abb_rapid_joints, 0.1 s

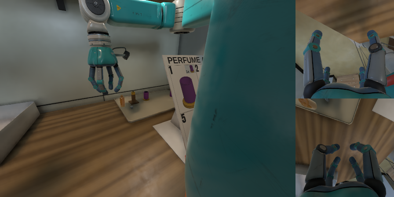R joints 74 73 -68 117 -86 87 117, 404 -291 160, -1 0 -100, -53 85 0, 38, tips 0 -26 123, 26 0 123, 0 26 123, -26 0 123. L joints 82 43 -68 123 -89 93 6, 335 105 166, 0 0 -100, 0 -100 0, 126, tips 0 73 123, 73 0 123, 0 -73 123, -73 0 123. Torso joints 481. Base. Head -60 23. Camera 123 -80 260, 47 -79 -39, -86 -51 0
T_ROB_R: MoveAbsJ [74.3,73.3,-68.4,117.3,-85.6,86.5,117.5], vmax, fine, tool0;
T_ROB_R: g_MoveTo 38.2;
T_ROB_R: Set_thumb [0.0,-25.7,123.1];
T_ROB_R: Set_index [25.9,0.0,123.2];
T_ROB_R: Set_middle [0.0,25.9,123.2];
T_ROB_R: Set_ring [-25.7,0.0,123.2];
T_ROB_L: MoveAbsJ [82.1,43.2,-67.7,122.9,-88.5,92.7,5.9], vmax, fine, tool0;
T_ROB_L: g_MoveTo 126.1;
T_ROB_L: Set_thumb [0.0,72.7,123.1];
T_ROB_L: Set_index [72.8,0.0,123.1];
T_ROB_L: Set_middle [0.0,-72.8,123.1];
T_ROB_L: Set_ring [-72.8,0.0,123.1];
Set_torso [480.7];
Set_base [0.0,0.0,0.0];
Set_head [-59.6,22.9];

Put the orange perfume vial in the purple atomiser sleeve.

T_ROB_R: MoveAbsJ [72.1,75.7,-68.6,109.5,-86.2,85.4,115.4], vmax, fine, tool0;
T_ROB_R: g_MoveTo 38.6;
T_ROB_R: Set_thumb [0.0,-25.8,122.4];
T_ROB_R: Set_index [25.6,0.0,123.3];
T_ROB_R: Set_middle [0.0,25.6,123.3];
T_ROB_R: Set_ring [-25.9,0.0,123.3];
T_ROB_L: MoveAbsJ [82.0,43.2,-67.8,122.9,-88.7,92.7,5.8], vmax, fine, tool0;
Set_base [-0.3,0.0,0.0];
Set_head [-59.5,22.9];
